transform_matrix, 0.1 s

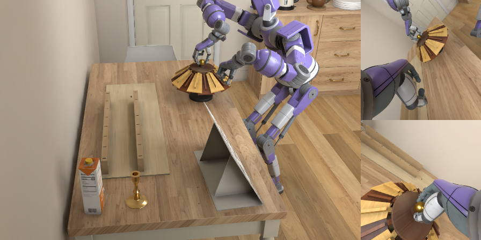R 468 -90 223, 0 -1 -100, 94 -33 0, 28, tips 15 25 124, 24 67 126, 6 69 125, -10 40 66. L 555 298 273, 39 0 -92, 0 100 0, 10, tips 17 -29 106, 18 -65 108, 6 -44 74, -10 -41 65. Base. Camera 1503 1911 1147, -36 -79 -50, -91 41 1
right matrix: 0.331 0.944 0.002 0.468 0.944 -0.330 -0.007 -0.090 -0.006 0.004 -1.000 0.223; gripper: 0.028; thumb: 0.015 0.025 0.124; index: 0.024 0.067 0.126; middle: 0.006 0.069 0.125; ring: -0.010 0.040 0.066
left matrix: -0.921 -0.003 0.390 0.555 -0.004 1.000 -0.003 0.298 -0.390 -0.004 -0.921 0.273; gripper: 0.010; thumb: 0.017 -0.029 0.106; index: 0.018 -0.065 0.108; middle: 0.006 -0.044 0.074; ring: -0.010 -0.041 0.065
base: 0.000 0.000 0.000

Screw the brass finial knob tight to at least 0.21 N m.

right matrix: 0.537 0.844 -0.004 0.469 0.844 -0.537 -0.003 -0.090 -0.005 -0.001 -1.000 0.223; gripper: 0.011; thumb: 0.016 0.040 0.120; index: 0.023 0.061 0.123; middle: 0.006 0.062 0.123; ring: -0.010 0.040 0.064
left matrix: -0.921 -0.003 0.390 0.555 -0.004 1.000 -0.002 0.299 -0.390 -0.004 -0.921 0.273; thumb: 0.018 -0.030 0.106; ring: -0.010 -0.041 0.066
